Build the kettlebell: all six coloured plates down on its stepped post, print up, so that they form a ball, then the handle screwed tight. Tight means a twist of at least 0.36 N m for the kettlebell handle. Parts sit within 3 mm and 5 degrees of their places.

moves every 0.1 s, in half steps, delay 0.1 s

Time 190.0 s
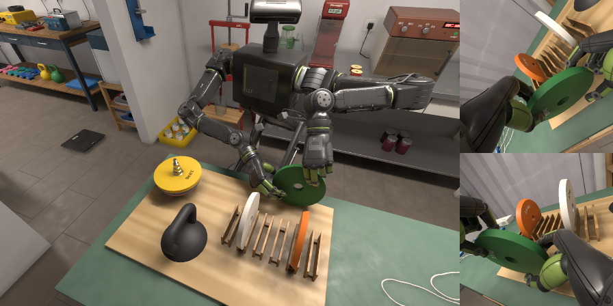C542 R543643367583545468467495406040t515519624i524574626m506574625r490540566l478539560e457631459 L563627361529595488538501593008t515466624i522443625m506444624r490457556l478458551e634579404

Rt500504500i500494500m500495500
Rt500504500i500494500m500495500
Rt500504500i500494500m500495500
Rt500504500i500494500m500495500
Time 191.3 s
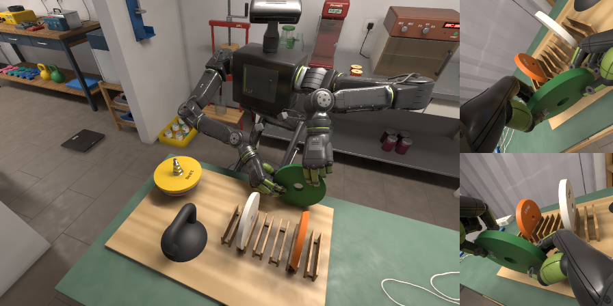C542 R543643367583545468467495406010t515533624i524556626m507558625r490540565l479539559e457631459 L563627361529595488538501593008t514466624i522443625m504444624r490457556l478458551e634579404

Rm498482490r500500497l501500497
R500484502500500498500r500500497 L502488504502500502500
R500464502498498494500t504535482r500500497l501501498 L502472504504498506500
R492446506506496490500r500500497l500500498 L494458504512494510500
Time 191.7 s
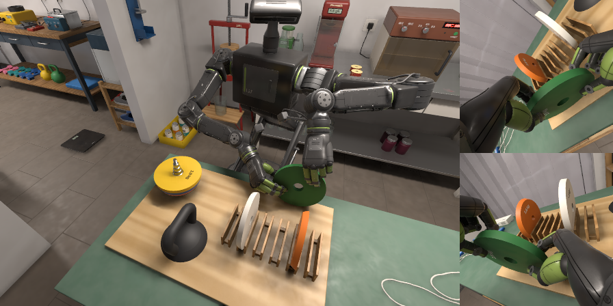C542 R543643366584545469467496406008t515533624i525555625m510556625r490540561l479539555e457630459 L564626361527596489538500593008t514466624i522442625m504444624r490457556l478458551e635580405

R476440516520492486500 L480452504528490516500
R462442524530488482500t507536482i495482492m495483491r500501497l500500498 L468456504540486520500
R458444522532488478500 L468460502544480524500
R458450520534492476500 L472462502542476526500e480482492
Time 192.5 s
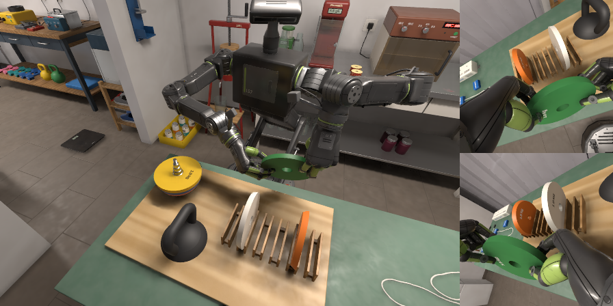C542 R530624373596526490479543412008t513534624i522556626m507556624r490541557l478540552e443610462 L553613363489591541517461591008t510465624i523442626m501442625r490457556l478458551e628574402

R464468520532510476500 L480482506536464526500e500508496
R466476520532512478500 L482488508536462524500e504512498
R468478520534514478500 L484494510534462522500t507466483m504519490e508514500
R468484520534516480500 L484500512534460520500
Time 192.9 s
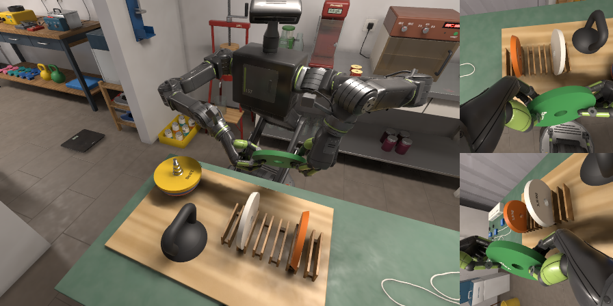C542 R523618376598512487482566427008t513534624i524556626m507557625r490543556l478541551e438608466 L547610365460572556504440580007t508464623i523443625m501440625r490457556l478458551e629576402

R470484518534518482500 L484502514534458518500t508468485i497518492
R470486518536520484500 L484504516534458518500t510468485
R470488518536522484500t513535482i496483492m497480490 L484506516532458516500
R470488518536524486500 L484506518532456514500t513468485i496515493m494521489
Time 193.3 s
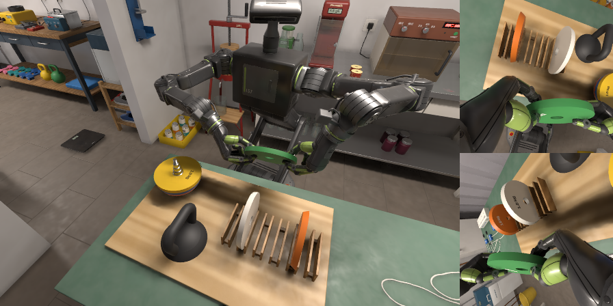C542 R516616379597506474482585450007t510535623i524554625m508559625r490543556l478541551e434604470 L542611367434551555491422562005t506462622i524445625m511440625r490457556l478458551e632580402

R470486518536524488500t515535482i494485493m497478488 L482506520532454512500
R470486516536524492500i492488494m495475487 L480506522532454510500t516469485m495523487
R468488516538526494500t516534483i492486493m497475487 L478506522532454506500t518470485i497516493m496524487
R460486516538528494500t517533483i494482491m499476487 L468506524530454504500e500496502
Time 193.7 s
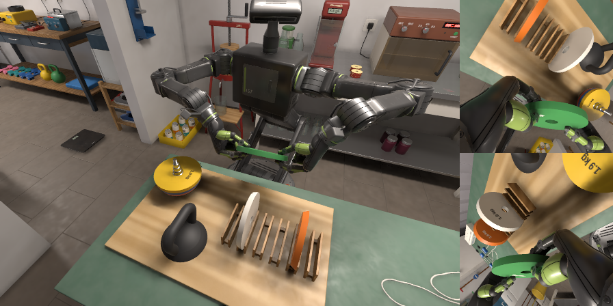C542 R510615381591509459481596479007t510536623i525555626m506561626r490543556l478541551e432597472 L536613370414533540481409537005t504461622i523444625m506439626r490457556l478458551e635583404

R450486516536528498500 L454504524530452502500t519469485i498518492e490486496
R432488514532526500500 L434502524526456500500t519471486i497520491m497525486e470474484
R414490512524524500500 L414502524520464500500m496526485e446458474
R400494508516520498500t517532483i496479490 L400504522514474498500
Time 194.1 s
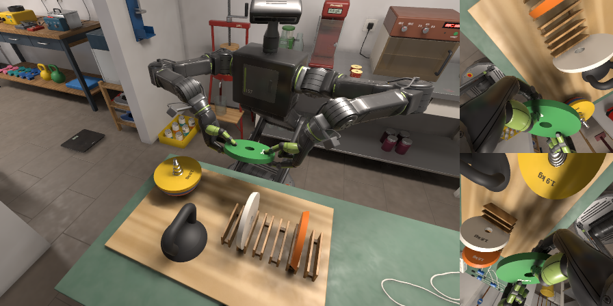C542 R497615384581521446480598508007t511537623i523557626m505561627r490543556l478541551e429591477 L524614372405526516475404510007t507461622i519441626m507438627r490457556l478458551e629578401

R394494504508516498500 L392504520508482498500t518470485i503523490m499525486
R394496502502514498500t514530484i496476488e480502532 L392504518504488498500
R396496500498514498500e482502530 L392502520502490500500
R396496500496514500500t510528486i496473488 L394500520500492500500t514470485i504525489m501523488
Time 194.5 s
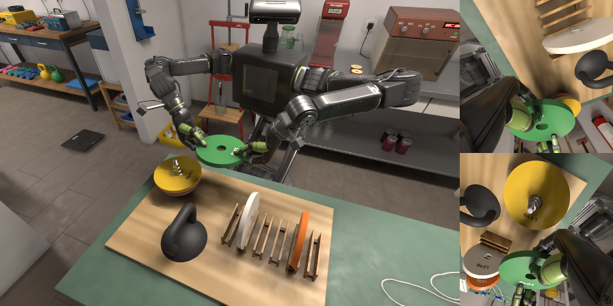C542 R474616385577525441481597516008t517538622i523560627m504562627r490542555l478541551e424592484 L501616373404527505474404501008t512462623i515440626m504439626r490457556l478458551e609569395

R398496502496514500500 L394500518500492500500
R402496502498514498500 L400500516500492500500t508470485m501523487e392474492
R414498502498512498500 L412500516500494500500e402482498
R432496500496510500500t507527487i494473487 L430498514500496500500t504471486i497524489e422490502
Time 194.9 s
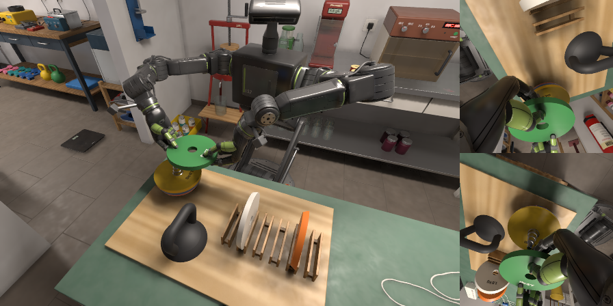C542 R452617386574525437483597517008t518538623i524560627m504562627r490542554l478541551e422593488 L479617375403526498474403500008t519462623i523440627m505439626r490457556l478458551e588564393

R452496498496510500500 L452498514
R474492496 L472494512502498500500
Lt502471486m499524486
R504490494
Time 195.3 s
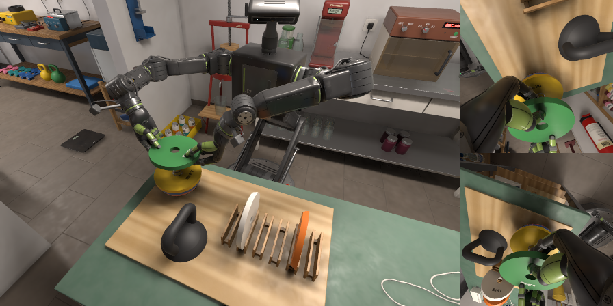C542 R442618387572524436483597517008t517537623i527559627m504561627r490542554l478541551e421594489 L469617375404526496474403499008t519463623i520440626m506439626r490457556l478458551e580563393

hold
hold
R504500486500506496500 L500498500502502494500t501471486m498524485
R502512480504506492500 L498506494506502490500
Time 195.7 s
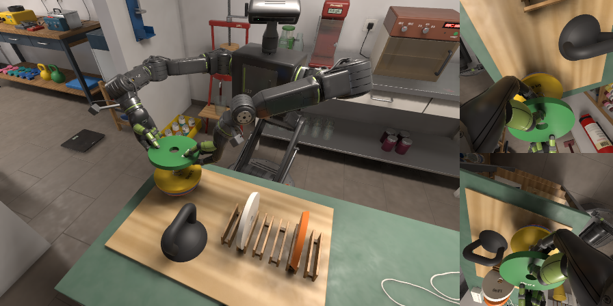C542 R442618386572524435483597518008t517537623i527558627m504561627r490542555l478541551e422594488 L470617375404526496474404499008t519463623i520440626m507439626r490457556l478458551e580564393

R502524480504506492500 L498518496508502490500t500471487
R504530484502506494500 L500530500506502494500
R506532490 L500532506
R508530494t506529486i492474487m500475485 L502530510502502498500t500471486m500523486
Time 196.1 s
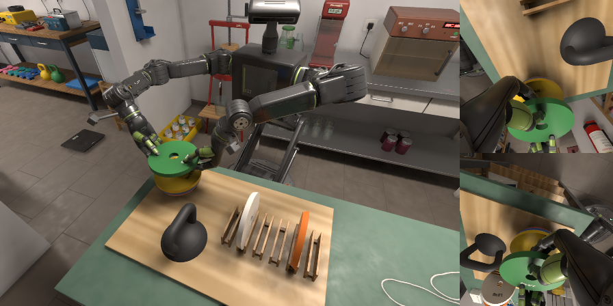C542 R441625384574523437488597522008t517537623i527558627m504561627r490542554l478541551e423597485 L469623372405531497469405495008t518463624i520440626m505439626r490457556l478458551e577568391

R508520496 L502524512
R506512494 L502516512t499471486
R506502494 L500504510
Lt498472487i500524489m499524486
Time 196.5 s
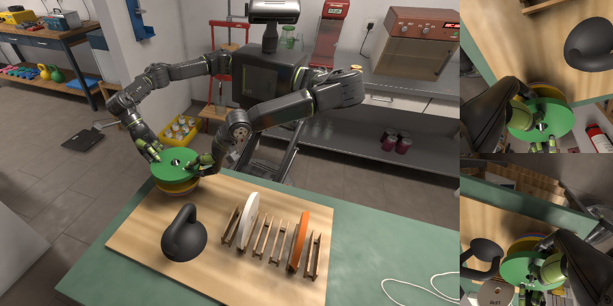C542 R441630384573523436488597522008t516537623i525559627m507560627r490543555l478541551e423600485 L469629372405532497468405495008t518463624i520440626m506439626r490457556l478458551e577569391

hold
hold
R508494494t504515495i497486495m498486494 L500498510t498485495i499512496m499513494
Rt501500500i500501500m500499500r500500499 Lt500499500i499500500m499500500
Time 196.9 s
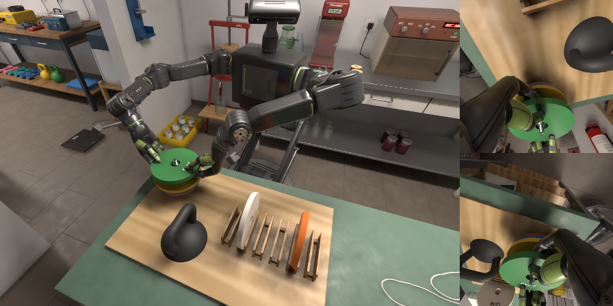C542 R441631384573523436488597522008t516537623i524559627m507560627r490543555l478541551e423600485 L469629372405532497468405494008t518463624i522440626m507439626r490457556l478458551e577570391

Rt500498500i500502500m500502500 Lt500502500i498498500m499498500
Rt500497500i500502500m501502499
Rt500498500i499499499
R508500500 Lm500504498
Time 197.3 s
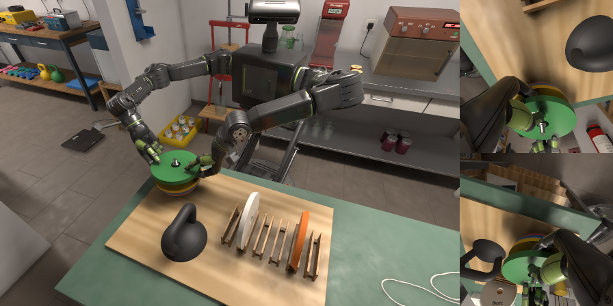C542 R441630383572523435489597521017t516535623i525565628m508568629r490543555l478541551e423600485 L469629373405532498468405494017t517465624i521434627m506433628r490457556l478458551e576570391

R504502504i499496499m499495498 L506496504i500506499m500506498
R498504510i499494498m499494497r500500501 L516496504i499507499
R490508516m499493497r500500501 L524500502i499508498m500507497
R484510520i499494498m499492496r499500500 L528504502m499508497
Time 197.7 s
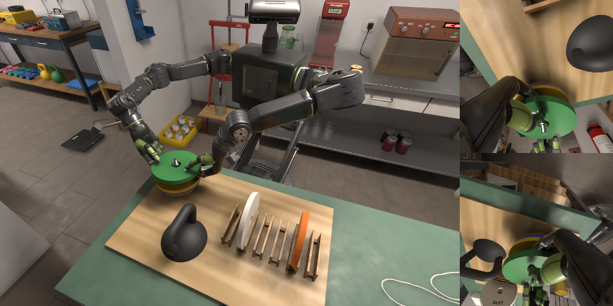C542 R441630383572522434489597521017t516535623i525564627m508568629r490542555l478541551e422600486 L470630374405532498468405494016t517465624i520435627m506433628r490457556l478458551e578570391

R482514522i499496499r500500499 L530506502i500506498m499508496
R484516522m499493496 L530508502m499508497
R482516522i499497500 L530510502m500507497
R482516522t499500500i499497499m499494497r500498511l501498509 L530510502t501498499m500507497
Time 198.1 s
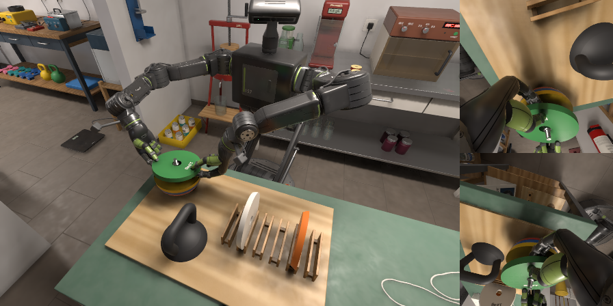C542 R437632386572522434489597521013t516533623i524560626m507562627r490542555l478541551e421601489 L475632374405532498468405494015t517467624i520439626m506435627r490457556l478458551e583570390

R480508528t500505498i499496498r500498509l501498507 L534498504m500508496
R480486534t499499501i500501499m499496498r500499505l500499503 L542480508t500499500i500501500
R484454538i501503501m499494498r500500502l500500502 L542454514t499501500i501496501m500505498r500501501l500501501e540476512
R492426540r500500502 L536424520t498501501i502497501m500498502r500503503
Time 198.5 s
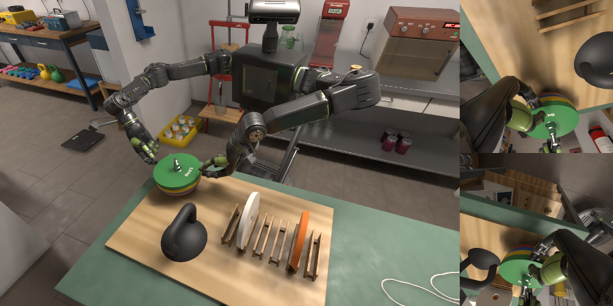C542 R432631392572522434489597521010t515534623i523559624m507560625r490540563l478539557e419601495 L483630375405532498468405495008t518465623i520442625m506443623r490457556l478458551e591567391

R508410534494496504500 L528404516496500494500t498502501i503498500m500497502r500502506l501502505
R528412526484488514500m500501500r500500501 L532396504492502484500r500501504l501501504
R548434516474480522500r500500501 L536408486490506472500r500500503
R562466504464474528500e494492522 L536430468486508464500t499500500i501500500m500499500r500500502l500500502
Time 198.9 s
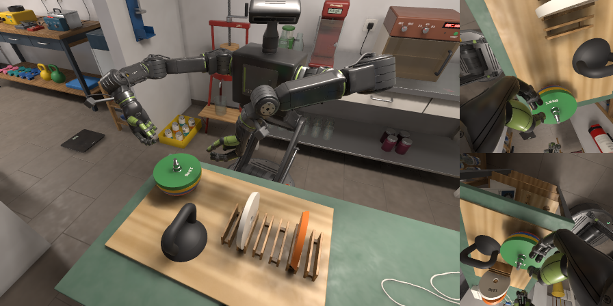C542 R436613399574522436481597512013t515533624i524560626m506560625r490540565l479539559e417595501 L490609377408539498461408498012t516467624i523439625m506440625r490460561l478460555e595558397

R568494492458470532500 L532454456484508460500r500500502e460462520
R570508488456470534500 L530468452484508460500r500500502l500500502
R570512486456470532500 L528476450482506460500r500500502
R572518486458470532500 L528488450482506458500r500500502l500500502
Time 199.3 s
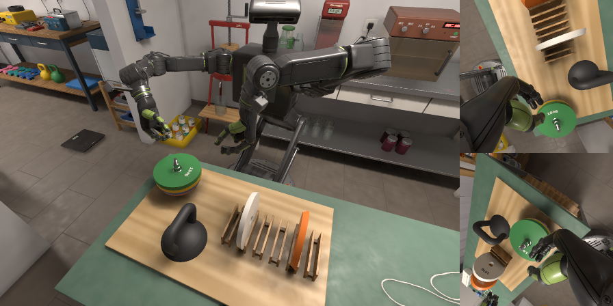C542 R451612397582523447460588476013t515533624i524560626m506561625r490540566l479539559e416597504 L497601367422563497437423511013t515467624i524439625m506439625r490460564l478460557e586551400

R572516486458472532500 L528490452482506460500r500500502
R572516484456472534500 L528496452484508460500l501500501e446502504
R572516484456472534500 L528504450484508458500e446512498
R572518484458472532500 L526510450482508460500
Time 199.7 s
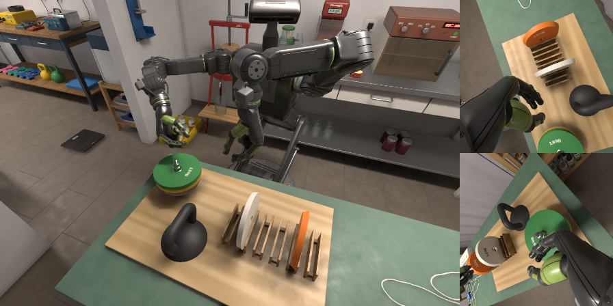C542 R466617394586528458450563441013t515533624i524560626m506561625r490540566l479539559e416601502 L504600357444583492418447523013t515467624i524439625m506439625r490460566l479460559e575551401

R572516486458472532500 L526516450482506460500
R572516486458470534500 L528522452482506460500
R568514486458472532500 L526526454482508462500
R568514486460474530500 L526528456484508464500e462532490
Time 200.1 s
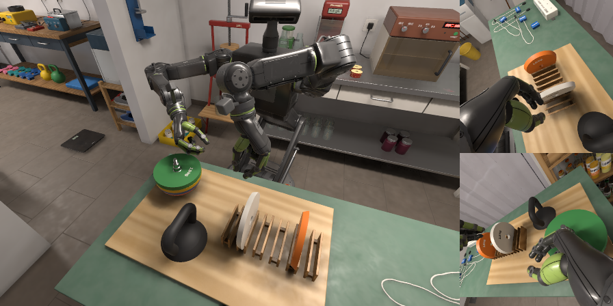C542 R482621391586538467455528415013t515533624i524560626m506561625r490540566l479539559e418607496 L511605346471594484408477532013t515467624i524439625m506439625r490460566l479460559e565554402

R558512490468478526500 L522524464486506468500e470534488
R542508492476484518500 L516516474490504478500e478526492
R524502496484490510500 L510508486492502488500e486514494
L504502496496500494500
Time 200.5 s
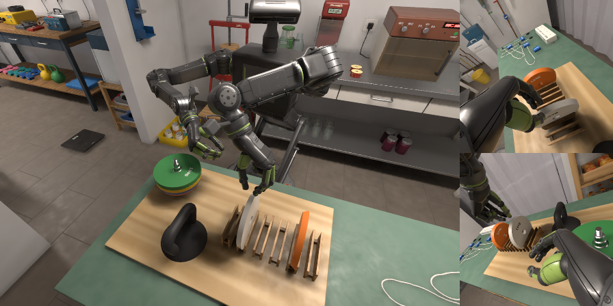C542 R492624389584545471467501406013t515533624i524560626m506561625r490540566l479539559e421610491 L516610338489597477407499537013t515467624i524439625m506439625r490460566l479460559e561559400

R502498502
hold
hold
hold
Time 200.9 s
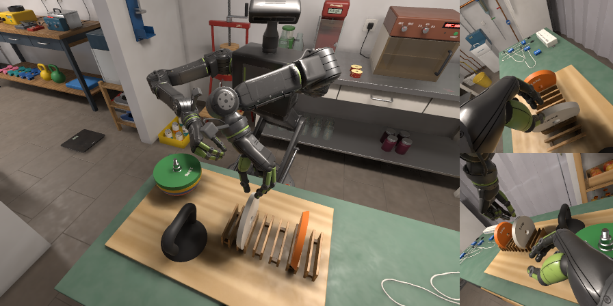C542 R493624389584545471467499405013t515533624i524560626m506561625r490540566l479539559e421610491 L516610337491597476407501537013t515467624i524439625m506439625r490460566l479460559e560559400

R502498502
L502500502
R504498502
hold
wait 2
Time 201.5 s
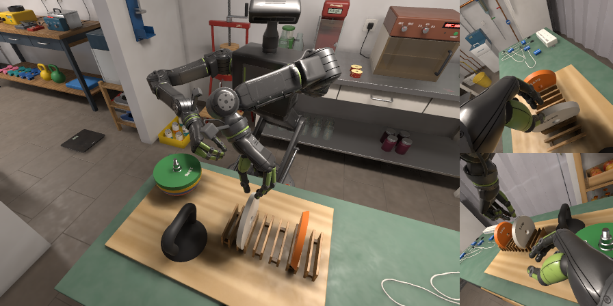C542 R493624389584545471467499405013t515533624i524560626m506561625r490540566l479539559e421610491 L516610338491597476407501537013t515467624i524439625m506439625r490460566l479460559e560559400

L500514498t500504500i500497500m500496500
L500532492
L498544488
L496546488e494534486
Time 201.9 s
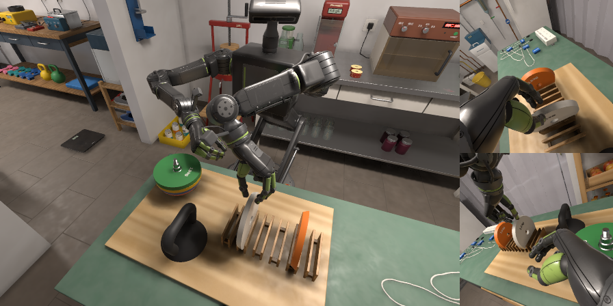C542 R493624389584545471467499405013t515533624i524560626m506561625r490540566l479539559e421610491 L515616336491597476407501537020t515470624i524436625m506436625r490460566l479460559e560562398

L496540492e498534486
L500528494e498526488
L500512498
L500502502
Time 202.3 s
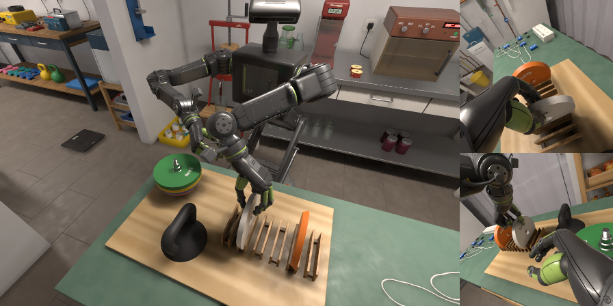C542 R493624389584545471467499405013t515533624i524560626m506561625r490540566l479539559e421610491 L515623334491597476407501537020t515471624i524436625m506435625r490460566l479460559e559567396

hold
L502498502
Rt500494500i500506500m500506500 Lt500495500i500505500m500505500
Rt500482500i500518500m500518500
Rt500481500i500520500m500519500 Lt500495500i500506500m500505500
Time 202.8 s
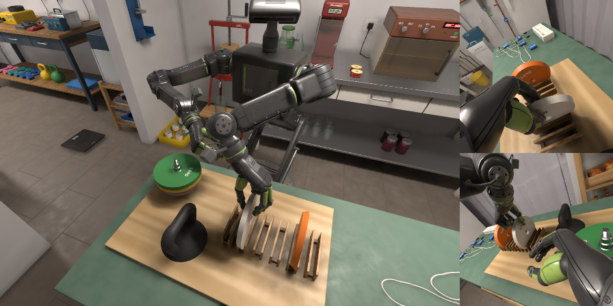C542 R493624389584545471467499405020t515529624i524564626m506565625r490540566l479539559e421610491 L515623334491597476407501537015t515469624i524439626m506438625r490460566l479460559e559568396

Lt500501500i500506500m500505500
Lt500501500i500502500m500505500
Lt501491498i499504499m500503499
Lt503476492i497510496m500507496r500500498l500500498
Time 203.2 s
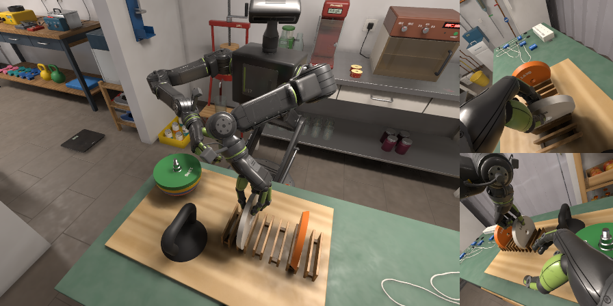C542 R493624389584545471467499405054t515513624i524582626m506581625r490540566l479539559e421610491 L515623334491597476407501537012t515469625i524443626m506443626r490460566l479460559e559568396

Lt504464484i496516493m499513492r500500497
L502498504t505462481i496519491m499516490r500500497l501500497
L508494514i497520491m499517491r500500497
L514490526r500500497l501499498
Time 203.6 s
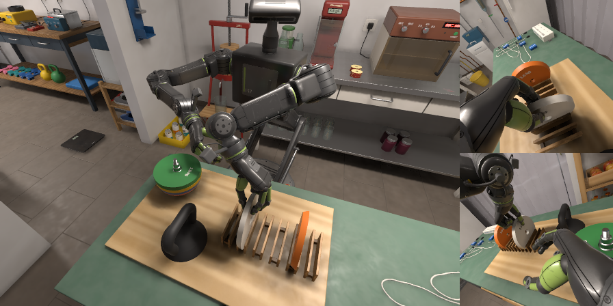C542 R493624389584545471467499405054t515513624i524582626m506581625r490540566l479539559e421610491 L515623334491597476407501537008t515466624i523443626m508443625r490460563l479460556e560567396

L518486538502500500500i495519491r500500497l500500498
R502496504 L520486548t500462481i491517492r500500497l500500498
L522490550504500498500
L522494548t501462481r500499497l500499498
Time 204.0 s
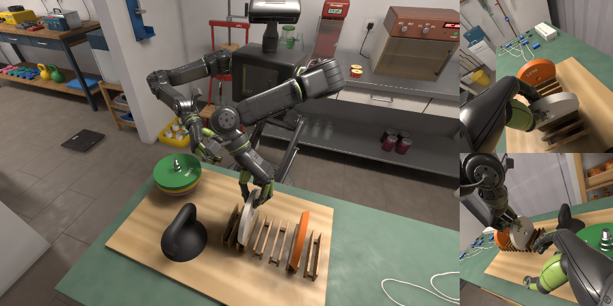C542 R493624389584545471467499405054t515513624i524582626m506581625r490540566l479539559e421610491 L518622342491597476407501537008t518466625i526444625m510443625r490460560l479460554e566562396

L520500544504500498500
L520504544
L520508544504502498500r500499499l500499499
L520510544506502498500
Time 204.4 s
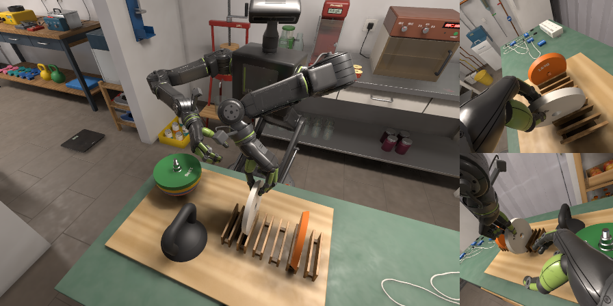C542 R493624389584545471467499405054t515512624i524582626m506581625r490540566l479539559e421610491 L522623351492597477407501537008t517466625i525444625m510443625r490459557l478459552e572560396

L520512548506500498500
L522514552506500498500t503462480r500499499l500500499
L526510562506500498500
L530502568506500498500
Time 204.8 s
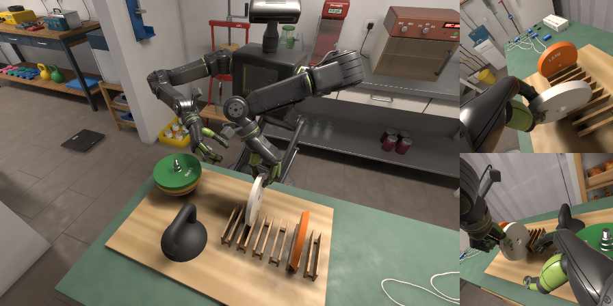C542 R493624388584545471467500405054t515512624i524582626m506581625r490540566l479539559e421610491 L526627361493598481407501537008t516466625i525444625m510443625r490458556l478458551e576559396

L530490572506500498500e522482508
L530486572508504496500t504462481m495517490r499499500e522482510
R502498504 L530488558512520494500e532488506
R504500502 L530494540516538492500e542494502
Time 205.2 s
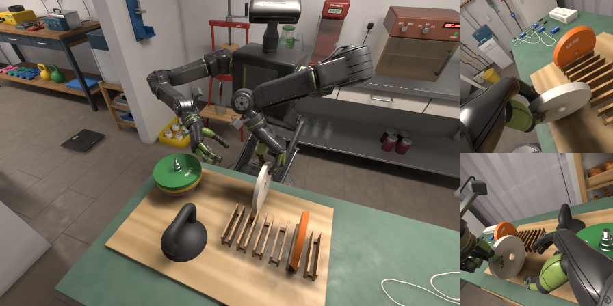C542 R493624389584545471467499405054t515512624i524582626m506581625r490540566l479539559e421610491 L532627376495599486408501540008t515466624i525444625m510443625r490457556l478458551e582556397

R508504498 L524492514516550492500t507462480i495516493e544500500
R512510496 L518490496514556490500e544504500
R514512494 L512492490514558490500e540506500
R518514494 L510494490512558488500e540508500
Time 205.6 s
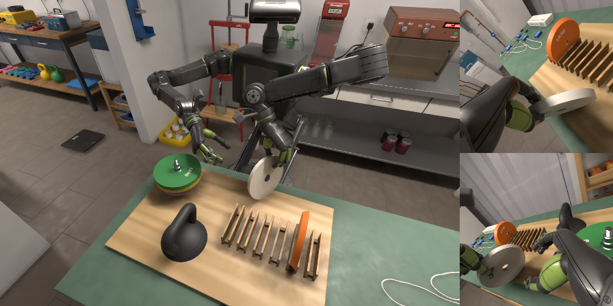C542 R495626388584545471467500405054t515512624i524582626m506581625r490540566l479539559e422612489 L537627378500600498430501572008t514467625i523445625m510443624r490457556l478458551e592556397

R520516492 L512494488510558486500e538510500
R524518490 L514496488510558484500e538510500
R528518488 L512496486508560484500e538510502
R528518488 L512500488506560484500t508461480m495518490e538510504
